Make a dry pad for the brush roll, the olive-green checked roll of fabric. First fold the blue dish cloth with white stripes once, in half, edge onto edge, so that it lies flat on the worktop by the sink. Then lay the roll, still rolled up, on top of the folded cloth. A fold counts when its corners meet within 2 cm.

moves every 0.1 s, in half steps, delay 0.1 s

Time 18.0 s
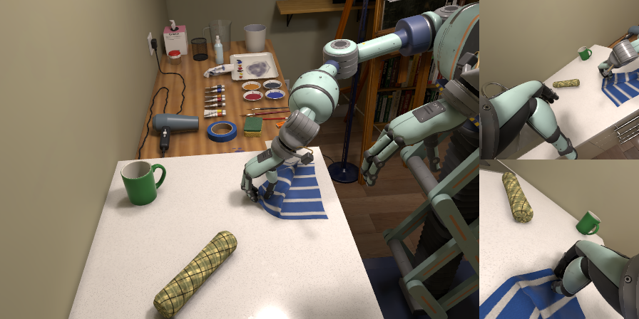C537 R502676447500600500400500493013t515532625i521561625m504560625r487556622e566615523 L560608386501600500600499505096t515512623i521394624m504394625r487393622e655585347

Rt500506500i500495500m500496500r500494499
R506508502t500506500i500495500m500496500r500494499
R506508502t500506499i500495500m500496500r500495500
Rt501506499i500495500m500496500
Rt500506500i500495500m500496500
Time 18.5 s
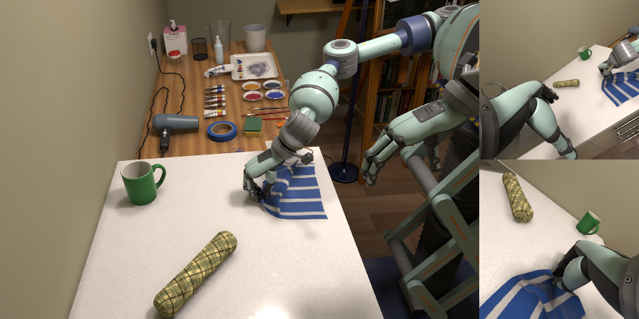C537 R502676446500600500400500493000t515539625i521554626m504553625r487548622e566615523 L560608386501600500600499505096t515512623i521394624m504394625r487393622e655585347

Rt500504500i500494499m500495500
R506508502t500501499i500494498m500495500
Rt501511496i499492497m500497498
R506508502500500500500t503526490i498485494m500495496
Rt505539481i497479490m501491494
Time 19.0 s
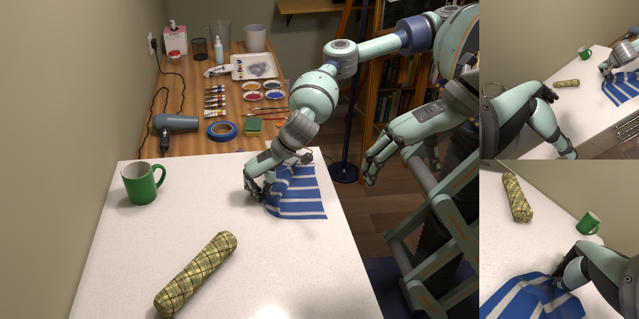C537 R502676446500600500400500493000t514538625i521551626m504550625r487547622e566615523 L560609385501600500600499505096t515512623i521394624m504394625r487393622e655585347

Rt506541478i498476488m501489494
hold
hold
hold
R511484500501506503500
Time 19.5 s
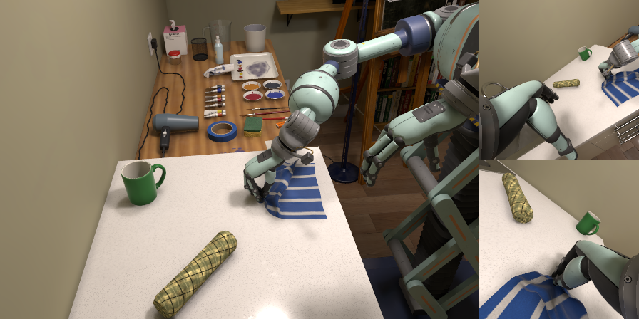C537 R502676446500600500400500493000t514541625i521551626m502550625r487547622e566615523 L560608386501600500600499505096t515512623i521394624m504394625r487393622e655585347

R516468498500512504500i497476488
R522458494500516504500
R532454489500518506500
R544450481499520508500
R553454474499520508500
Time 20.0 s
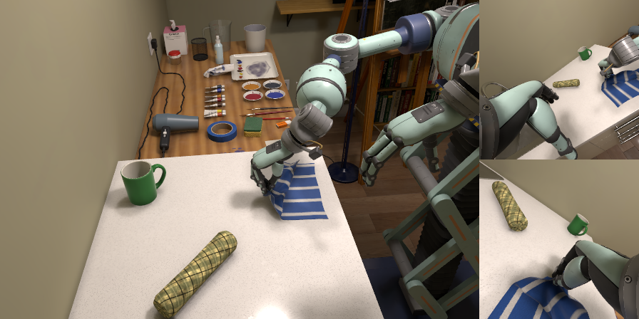C537 R507667444495600500400495506000t514541625i521551626m502549625r487547622e566610522 L560609385501600500600499505096t515512623i521394624m504394625r487393622e655585347

R563464471499524508500
R568474471499528508500
R565492476499530508500
R559508487499530508500
R550514492500528506500
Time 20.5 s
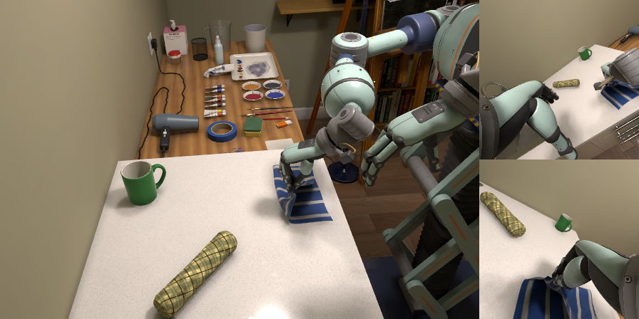C537 R522660437487599500406487531000t514541625i521551626m502549625r487547622e569606512 L560609385501600500600499505096t515512623i521394624m504394625r487393622e655585347

R541514495499522504500
R525508497499514502500
R511502500
hold
hold
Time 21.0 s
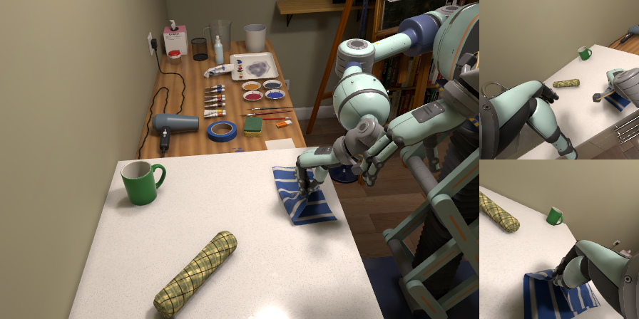C537 R529663436484599502412485544000t514541625i521551626m502549625r487547622e572609506 L560609385501600500600499505096t515512623i521394624m504394625r487393622e655585347

hold
hold
hold
R503498503
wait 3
R520508493e507518488
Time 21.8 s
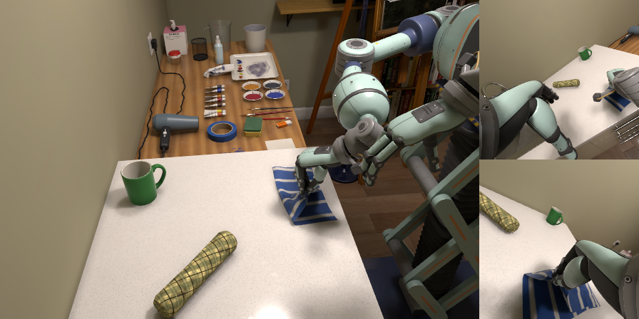C537 R529663436484599502411485544000t514541625i521551626m502549625r487547622e572609506 L560609386501600500600499505096t515512623i521394624m504394625r487393622e655585347

R537520487498502499500e510528485
R545528485497504497500
R540530486499506497500
R530534490498506499500
R519532495498506499500
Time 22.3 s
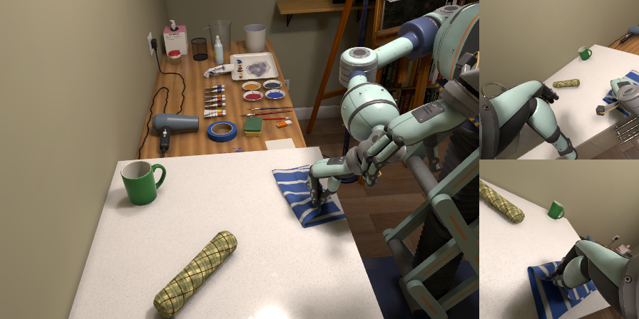C537 R537670433486599501413487547000t514541625i521551626m502549625r487547622e574613503 L560609385501600500600499505096t515512623i521394624m504394625r487393622e655585347

R512518498
hold
hold
hold
R508490512504490501500
R513484520506480502500
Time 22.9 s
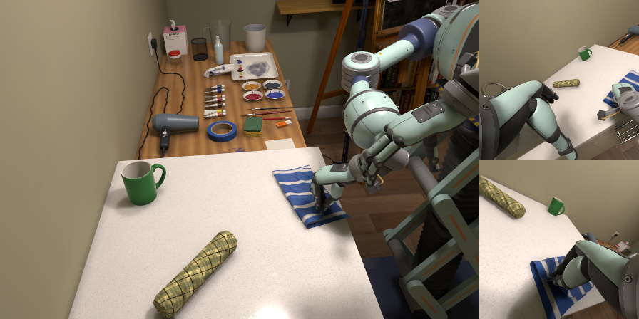C537 R539673432486599501413488548000t514541625i521551626m502549625r487547622e576616501 L560609385501600500600499505096t515512623i521394624m504394625r487393622e655585347

R516492519504478501500
R518506514503480497500e488520530
R514508508503488497500
hold
hold
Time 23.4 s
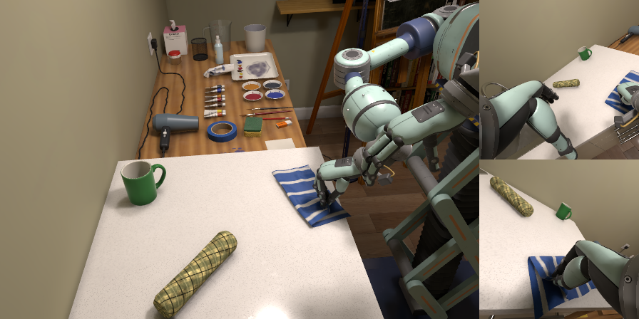C537 R542673436486599502407486533000t514541625i521551626m502549625r487547622e572617509 L560609386501600500600499505096t515512623i521394624m504394625r487393622e655585347

hold
Rt506538479
Rt504527487i498485493m502496497r500505500
Rt502505496i499502498m501507499r500510500
Rt501488499i499514500m501512500r499521502
Rt500485500i498515500m501515501r500515500
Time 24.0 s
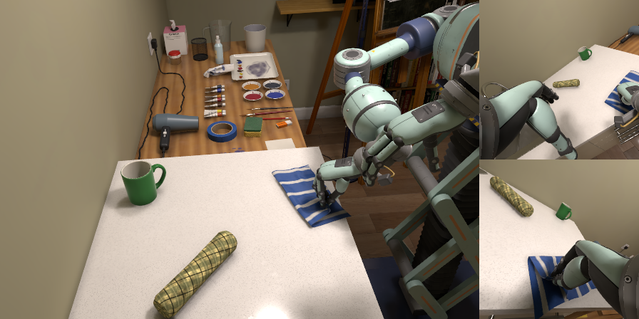C537 R542673436486599502407486533000t515542624i523551626m503552624r487551622e572616509 L560609386501600500600499505096t515512623i521394624m504394625r487393622e655585347

Rt501483501i499514499m501512501
Rt500493501i499505500m501506501r501502499
Rt500499500i500501500m500501500
R502496501501498498500
R502484501498498488500
